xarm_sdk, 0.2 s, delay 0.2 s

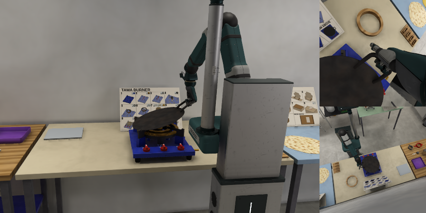R 450 157 1042, -3 60 -80, 4 -80 -60, 0, tips 64 97 79, 23 47 57, 5 45 54. Base. Camera -1070 516 1464, 96 -14 -26, -14 -99 3
arm.set_servo_cartesian([450.5, 156.8, 1042.5, -143.0, 0.0, 3.2])
arm.set_gripper_position(0)
arm.move_thumb(64.2, 96.5, 79.2)
arm.move_index(23.2, 46.9, 56.6)
arm.move_middle(5.3, 45.4, 53.9)
base.move(0.0, 0.0, 0.0)

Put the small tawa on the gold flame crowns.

arm.set_servo_cartesian([451.6, 139.2, 993.9, -143.0, 0.0, 3.2])
arm.move_thumb(64.4, 95.9, 79.8)
arm.move_index(22.8, 49.6, 55.6)
arm.move_middle(5.3, 48.5, 51.5)
